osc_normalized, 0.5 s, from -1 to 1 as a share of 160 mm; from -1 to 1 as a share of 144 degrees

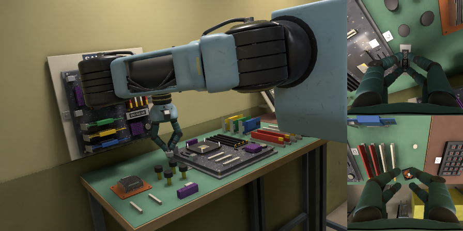R 385 -325 126, 0 0 -100, 0 -100 0, 16, tips 19 -16 131, 19 16 131, -19 16 131, -19 -17 131. L 491 156 70, 0 0 -100, 43 90 0, 5, tips 19 11 130, 19 -10 130, -19 -11 131, -19 10 130. Base. Camera -227 592 350, 82 -54 -22, -57 -82 -11

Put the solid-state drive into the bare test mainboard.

[0.000, -0.002, -0.001, 0.000, 0.000, 0.000, 0.71, 0.000, 0.000, 0.000, 0.000, 0.000, 0.000, 0.000, 0.000, 0.000, 0.000, 0.000, 0.000, -0.298, -0.682, 0.033, -0.001, -0.002, -0.207, 1.00, 0.000, 0.000, 0.000, 0.000, 0.000, 0.000, 0.000, 0.000, 0.000, 0.000, 0.000, 0.000, 0.000, 0.000, 0.000]
